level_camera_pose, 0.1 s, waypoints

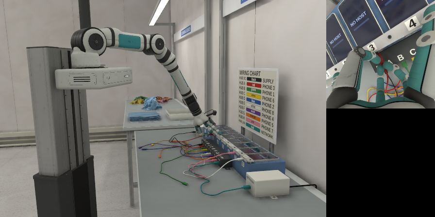R 266 429 1628, 46 88 7, -87 47 -17, 11, tips 0 -13 133, 112 -36 129, 8 11 133, -9 11 133, -113 -37 129. Base. Camera 1366, 0 16 99, 100 3 0
R566607657546588507413547483011t500500500i500500500m500500500r500500500l500500500 B500500500

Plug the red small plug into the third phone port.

R567607657548587507414548484000m491493492r510496493
